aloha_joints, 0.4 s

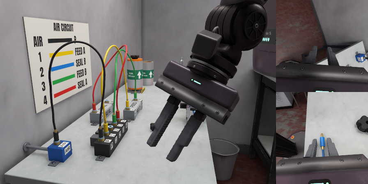R joints 73 104 -127 127 -21 18 -154, 256 -239 20, 22 70 -68, 95 -30 -1, 27. L joints 127 52 -128 132 -69 -21 -145, 469 232 191, 51 13 -85, 69 -65 32, 27. Torso joints 744. Base. Camera 532 527 356, -7 -96 -26, -100 8 -1
[2.220, 0.907, -2.235, 2.301, -1.203, -0.358, -2.526, 0.25, 1.283, 1.814, -2.213, 2.208, -0.362, 0.310, -2.682, 0.25, 0.744, 0.000, 0.000, 0.000]

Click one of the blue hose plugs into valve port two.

[2.217, 0.907, -2.237, 2.300, -1.201, -0.361, -2.527, 0.25, 1.271, 1.784, -2.229, 2.195, -0.326, 0.300, -2.677, 0.25, 0.745, 0.000, 0.000, 0.000]
